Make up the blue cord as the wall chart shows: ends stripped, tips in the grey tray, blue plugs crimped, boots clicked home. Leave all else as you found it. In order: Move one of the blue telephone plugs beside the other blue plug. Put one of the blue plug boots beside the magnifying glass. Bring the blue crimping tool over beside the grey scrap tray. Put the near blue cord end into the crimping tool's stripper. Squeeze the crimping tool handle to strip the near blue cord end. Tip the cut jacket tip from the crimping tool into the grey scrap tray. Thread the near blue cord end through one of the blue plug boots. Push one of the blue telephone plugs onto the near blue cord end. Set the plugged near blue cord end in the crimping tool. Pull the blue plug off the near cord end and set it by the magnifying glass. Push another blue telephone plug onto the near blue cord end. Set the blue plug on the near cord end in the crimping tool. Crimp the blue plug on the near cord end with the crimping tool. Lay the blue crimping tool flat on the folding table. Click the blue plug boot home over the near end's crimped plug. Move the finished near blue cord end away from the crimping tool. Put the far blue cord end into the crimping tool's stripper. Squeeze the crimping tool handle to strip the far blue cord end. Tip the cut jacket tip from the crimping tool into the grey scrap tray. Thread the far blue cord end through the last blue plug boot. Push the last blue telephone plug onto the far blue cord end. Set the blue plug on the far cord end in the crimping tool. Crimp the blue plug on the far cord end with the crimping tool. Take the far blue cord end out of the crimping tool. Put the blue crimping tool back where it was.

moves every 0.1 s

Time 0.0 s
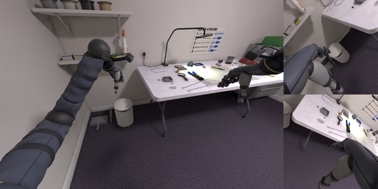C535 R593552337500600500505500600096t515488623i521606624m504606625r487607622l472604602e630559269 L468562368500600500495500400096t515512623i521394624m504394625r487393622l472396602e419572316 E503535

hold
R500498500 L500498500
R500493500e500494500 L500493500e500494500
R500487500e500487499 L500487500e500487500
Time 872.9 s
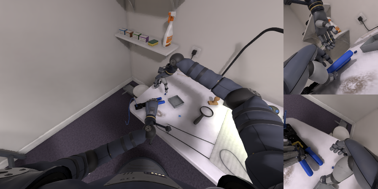C550 R534617369513594470438531572079t515500624i521594625m504595625r487595621l473593608e595570308 L522635350513564576489577437014t515474624i515433625m507457574r490460566l479461560e439629265 E502550

R512495510507486508500
R512496510507486508500
R512499510506486508500 L500499500499499500500
R512500510506486508500e506503495 L500498501498497500500t501498500
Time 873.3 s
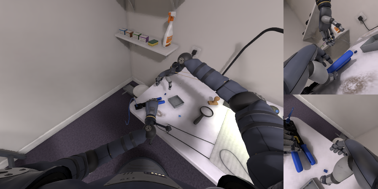C550 R539616374506598481421516559079t515500624i521594625m504595625r487595621l473593608e598572305 L522635350512565575489576436014t515474624i515433625m507457574r490460566l479461560e439629265 E502550

R513501510507486508500e505503496 L500496502495496501500
R513502509507486507500 L499495503492497501500
R513504509506485507500 L499493505490499501500
R513504509506485508500 L499493506488500502500
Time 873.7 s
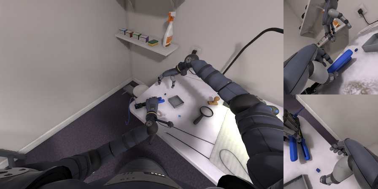C550 R544617379498600492409502541079t515500624i521594625m504595625r487595621l473593608e599574304 L522634352508574567491567426014t516474624i515433625m507457574r490460566l479461560e443629266 E502550

R512505509507486508500 L499492507487500502500e507496514
R513506508507486508500 L499493508487500502500t500498500
R513506508506486508500 L499494508487500502500
R513507509506486507500 L498494509487500501500
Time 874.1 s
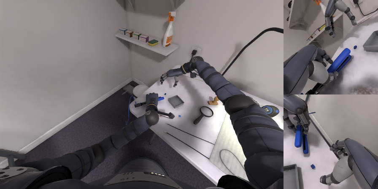C550 R549620383486599500403487521079t515500624i521594625m504595625r487595621l473593608e596577305 L521631355506586551489551415014t516473625i515433625m507457574r490460566l479461560e446627272 E502550

R509505507505489505500 L498496507490500501500t499498499
R504502503503494502500 L499498503495500501500
hold
R500499499500500500500 Lt499500500
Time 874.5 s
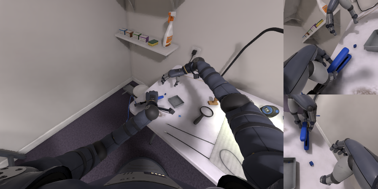C550 R551621384483598502402483512079t515500624i521594625m504595625r487595621l473593608e593577307 L521631356505589545488545411012t515472624i515433625m507457574r490460566l479461560e449626275 E502550

hold
Lt500501500
hold
R500500500
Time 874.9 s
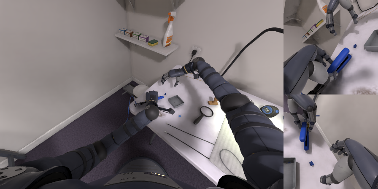C550 R551621384483598502402483512079t515500624i521594625m504595625r487595621l473593608e593577306 L521631356505589545488545411014t515474624i515433625m507457574r490460566l479461560e449626275 E502550

hold
hold
hold
hold
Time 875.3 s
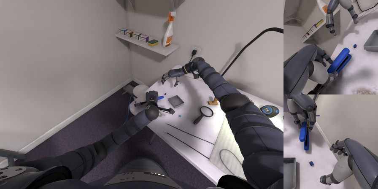C550 R551621384483598502402483512079t515500624i521594625m504595625r487595621l473593608e593577306 L521631356505589545488545411014t515474624i515433625m507457574r490460566l479461560e449626275 E502550

hold
hold
Lt500500501
hold
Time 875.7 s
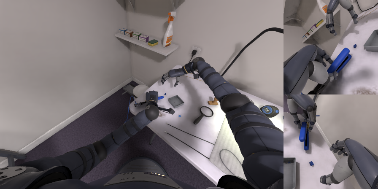C550 R551621384483598502402483512079t515500624i521594625m504595625r487595621l473593608e593577306 L521631356505589545488545411015t515474625i515433625m507457574r490460566l479461560e449626275 E502550

hold
Lt499499500
hold
hold
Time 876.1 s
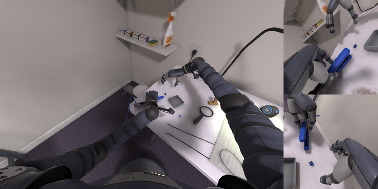C550 R551621384483598502402483512079t515500624i521594625m504595625r487595621l473593608e593577306 L521631356505589545488545411015t515474625i515433625m507457574r490460566l479461560e449626275 E502550

hold
Lt500499499
hold
hold
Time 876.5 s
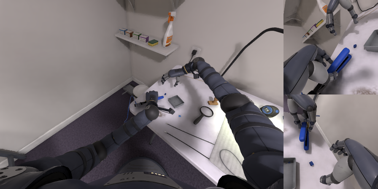C550 R551621384483598502402483512079t515500624i521594625m504595625r487595621l473593608e593577306 L521631356505589545488545411014t515474624i515433625m507457574r490460566l479461560e449626275 E502550

hold
hold
hold
Lt500499500
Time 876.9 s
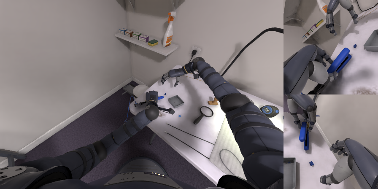C550 R551621384483598502402483512079t515500624i521594625m504595625r487595621l473593608e593577306 L521631356505589545488545411014t515474624i515433625m507457574r490460566l479461560e449626274 E502550

hold
hold
hold
L499499504495500500500
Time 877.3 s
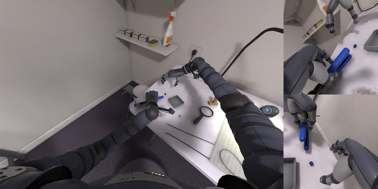C550 R551621384483598502402483512079t515500624i521594625m504595625r487595621l473593608e593577306 L521631356505590544488544411014t515474624i515433625m507457574r490460566l479461560e449626275 E502550

L498498507490500501500t500499500
L498497508489500502500
L498498508490500502500e502490520
L498499507491500501500e498489521
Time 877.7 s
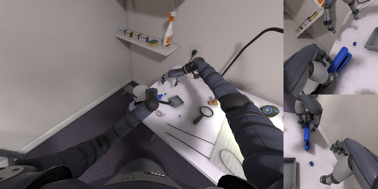C550 R551621384483598502402483512079t515500624i521594625m504595625r487595621l473593608e593577307 L520630359503596529488530405014t515473624i515433625m507457574r490460566l479461560e451623281 E502550

L498499506492500501500e498490517
L498499504494500501500
L499499503495500500500t500501500
L500499502
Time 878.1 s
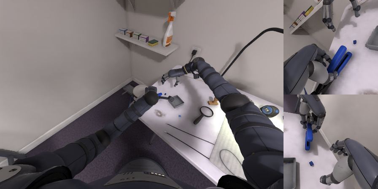C550 R551621384483598502402483512079t515500624i521594625m504595625r487595621l473593608e593577306 L519630360503598521488521403014t515474624i515433625m507457574r490460566l479461560e451620286 E502550

hold
hold
hold
hold
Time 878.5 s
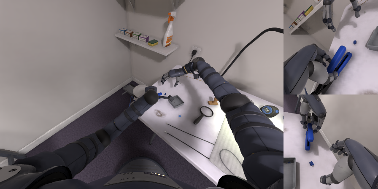C550 R551621384483598502402483512079t515500624i521594625m504595625r487595621l473593608e593577306 L519630360503598521487521403015t515474624i515433625m507457574r490460566l479461560e452619286 E502550

hold
hold
hold
hold
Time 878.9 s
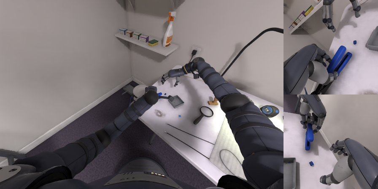C550 R551621384483598502402483512079t515500624i521594625m504595625r487595621l473593608e593577306 L519630360503598521487521403015t515474624i515433625m507457574r490460566l479461560e452619286 E502550

hold
hold
hold
hold
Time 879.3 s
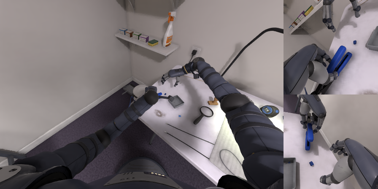C550 R551621384483598502402483512079t515500624i521594625m504595625r487595621l473593608e593577306 L519630360503598521487521403015t515474624i515433625m507457574r490460566l479461560e452619286 E502550

hold
hold
hold
hold
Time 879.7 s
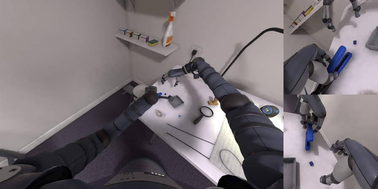C550 R551621384483598502402483512079t515500624i521594625m504595625r487595621l473593608e593577306 L519630360503598521487521403015t515474624i515433625m507457574r490460566l479461560e452619286 E502550

hold
hold
hold
hold
